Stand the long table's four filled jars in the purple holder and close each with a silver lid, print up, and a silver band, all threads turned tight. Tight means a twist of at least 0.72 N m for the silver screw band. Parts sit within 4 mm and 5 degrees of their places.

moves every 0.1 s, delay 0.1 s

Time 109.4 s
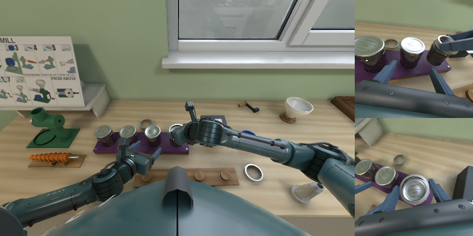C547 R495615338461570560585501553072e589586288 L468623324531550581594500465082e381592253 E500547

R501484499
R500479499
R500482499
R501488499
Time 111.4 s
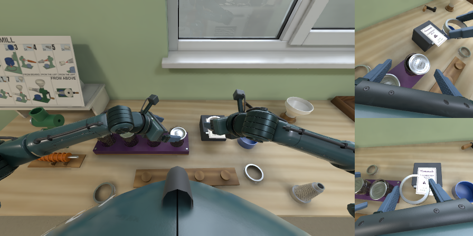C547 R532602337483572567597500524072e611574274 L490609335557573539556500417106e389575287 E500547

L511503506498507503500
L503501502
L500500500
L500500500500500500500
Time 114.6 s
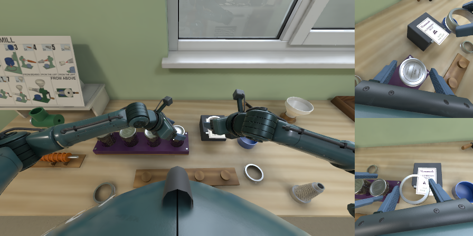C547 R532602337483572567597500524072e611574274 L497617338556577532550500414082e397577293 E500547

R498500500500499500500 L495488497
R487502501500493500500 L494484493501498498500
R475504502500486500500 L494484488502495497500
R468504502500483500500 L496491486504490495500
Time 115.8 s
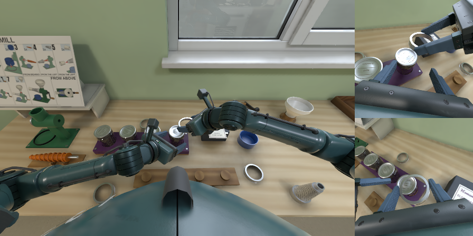C547 R503606339450572548569500572072e600575286 L494613324550554568581500441082e393594273 E500547

R480509500500488501500 L498516498510485495500
R489507500500493501500 L497517501510485495500e519524468
L497517504511485496500
L498515507510487497500
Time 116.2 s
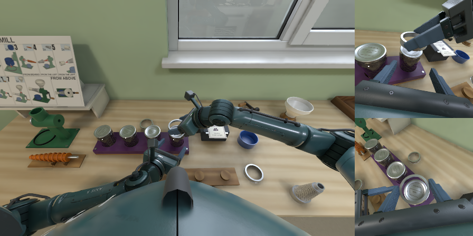C547 R494609339442572538555500583072e595576290 L493620323537540584592499460082e400605260 E500547

L499512510508490498500
L500507508504494499500
hold
hold
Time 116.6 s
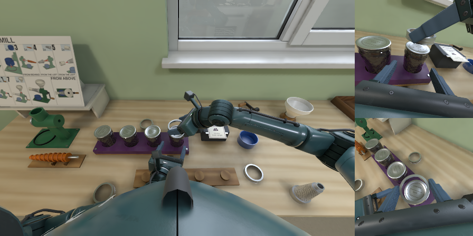C547 R494609339442572538555500583072e595576290 L492626326524529592597500475082e407610254 E500547

hold
L503503512
L506506523
L507507527
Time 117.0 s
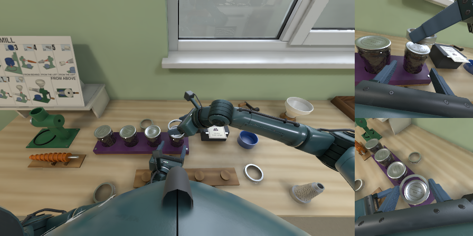C547 R494609339442572538555500583072e595576290 L493626328524529592597500475082e408611255 E500547

L506507525
L505506520
L504504515
L502503508
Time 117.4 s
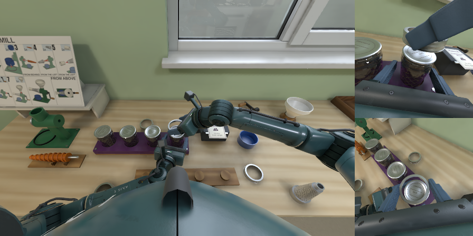C547 R494609339442572538555500583072e595576290 L496629339524529593597500475082e412611261 E500547

hold
hold
L500499499500500500460
L500500499500500501460
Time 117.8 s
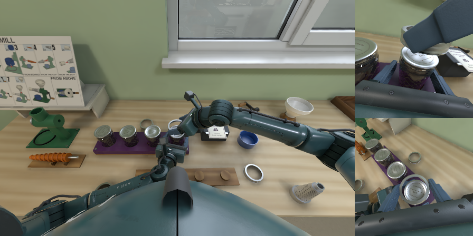C547 R494609339442572538555500583072e595576290 L496630341524529592597500475082e413611262 E500547

L500500500500500501460
L500500500500500500460
L500500500500500500490
L500500500500500500490
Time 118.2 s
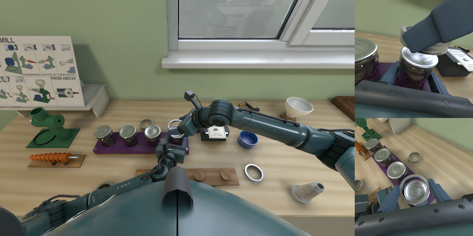C547 R494609339442572538555500583072e595576290 L496630340524530592597500475065e413611262 E500547

L500500500500500500490
hold
hold
hold
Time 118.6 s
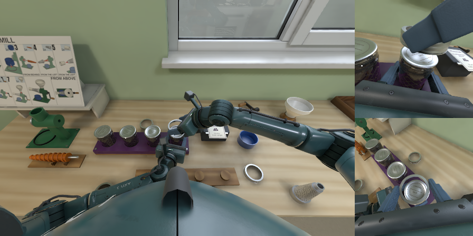C547 R494609339442572538555500583072e595576290 L496630340524530592597500475065e413611262 E500547

hold
R500504500501500501500
R500508499502500502500
R500510499
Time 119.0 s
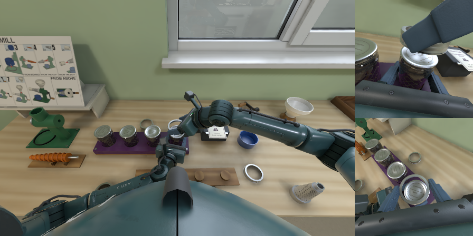C547 R494610339442571539555500583072e596576290 L496630340524530592597500475065e413611262 E500547

R499508499501500502500
hold
R500502500
hold
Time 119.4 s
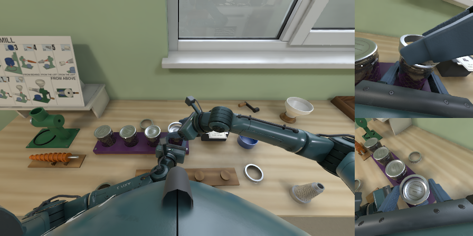C547 R493613339440569540555500583072e596578288 L496630340524530592597500475065e413611262 E500547

hold
R500501500
R500503500
R500505500
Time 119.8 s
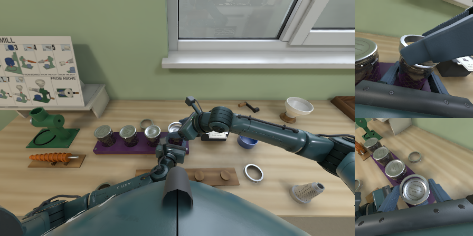C547 R494614339440569540555500583072e596578288 L496630340524530592597500475065e413611262 E500547

R500505500
R500505499
R500505499
R500505500
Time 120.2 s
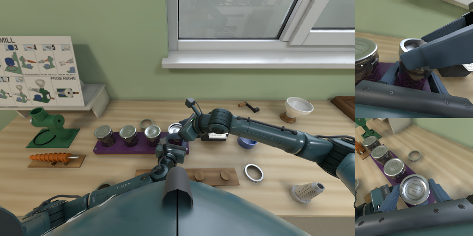C547 R494616339440569540555500583072e596579287 L496630340524530592597500475065e413611262 E500547

R500504500
R500502500
hold
hold
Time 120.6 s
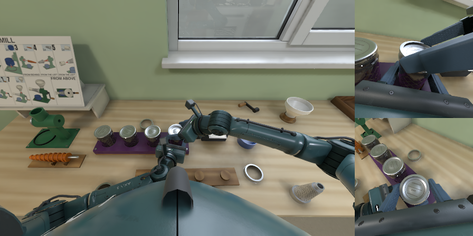C547 R494617339440569540555500583072e596580287 L496630340524530592597500475065e413611262 E500547

R500502500500500500512
hold
hold
hold
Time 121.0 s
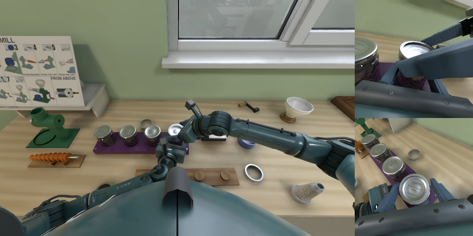C547 R494617339440569540555500583084e596580287 L496630340524530592597500475065e413611262 E500547

R500500500498500497500
R500501500494500491500
R500502500491500486500
R500501500490500484500
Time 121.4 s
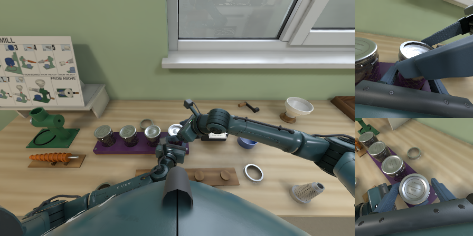C547 R494618339444574537555500583084e594578289 L496630340524530592597500475065e413611262 E500547

R501502500490500484500
R501501499490500485500
R501501499490500485500
R500501499490500485500
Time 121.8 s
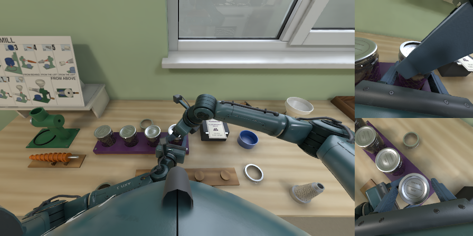C547 R494618338462589525555500583084e585573298 L496630340524530592597500475065e413611262 E500547

R500501499490500485500
R501500499490500485500
R502500499490500484500
R501499499490500485500
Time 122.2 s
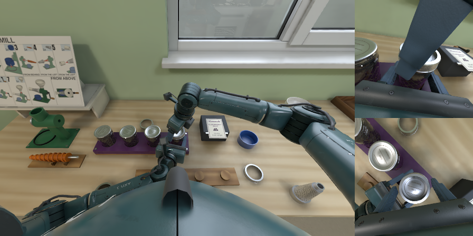C547 R494618338483598511555500583084e574567305 L496630340524530592597500475065e413611262 E500547

R501499499492500488500
hold
hold
hold
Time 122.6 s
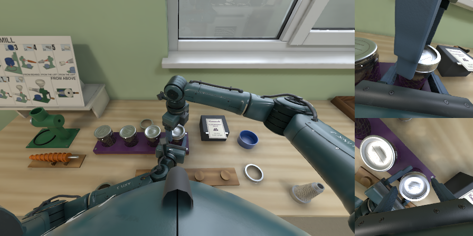C547 R495618338500600500556500583084e564564309 L496630340524530592597500475065e413611262 E500547

R500500501
R500500501500500500460
R500500501500500500460
R500500500500500500460
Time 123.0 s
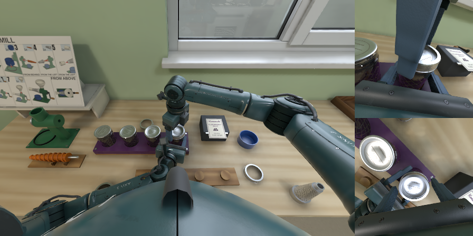C547 R495618338500600500556500583080e564564309 L496630340524530592597500475065e413611262 E500547

R500500500500500500460
R500500500500504500490
R500500500500523500490
R500500500500543500490
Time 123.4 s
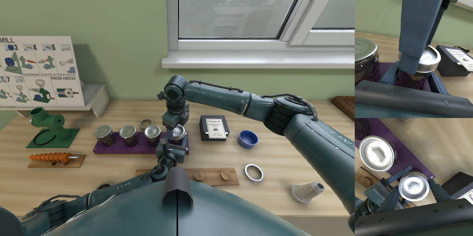C547 R495618338500600500557500582072e564564309 L496630340524530592597500475065e413611262 E500547

R500501500500552500500
R500501500500554500500
R500501500500555500500e499506498
R499501500499556500500
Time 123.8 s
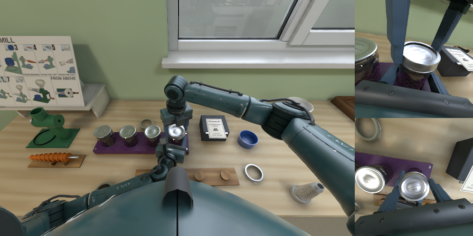C547 R495618338500600500597500526072e564568308 L496630340524530592597500475065e413610262 E500547

R499501500499555500500
R499501500500555500500
R499501500500555501500
R499501500500555501500
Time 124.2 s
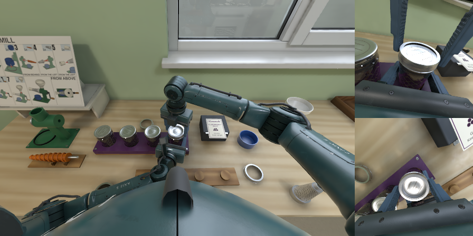C547 R495618338501600500585500447072e563571306 L496630341524530592597500475065e413610262 E500547

R499501500499555501500
R499501500499555501500
R498501501500555501500
R498502501500555501500
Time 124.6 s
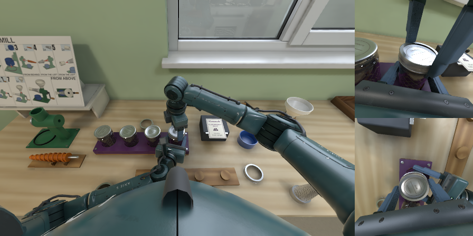C547 R495619338501600500520500402072e561576304 L496630341524530592597500475065e413610262 E500547

R499502501500555501500e498505497
R499502501500555501500e500502499
R499502501500555501500e501500500
R499502502500555501500e500502499
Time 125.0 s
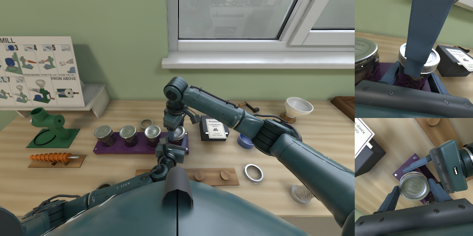C547 R495619338501600500443500418072e560579303 L496630341524530592597500475065e413610262 E500547

R499502502500555501500e499504498
R499502502501555501500e501502499
R499502502501555501500e501502499
R500502502501556501500e502501499
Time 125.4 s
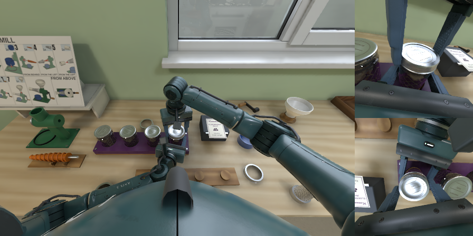C547 R495619338501600499401501484072e559579303 L496629341524530592597500475065e413610262 E500547

R500502502501556501500e501502499
R500502502501555501500e502500500
R500502502501555501500e501502499
R501502502501555500500e501501499
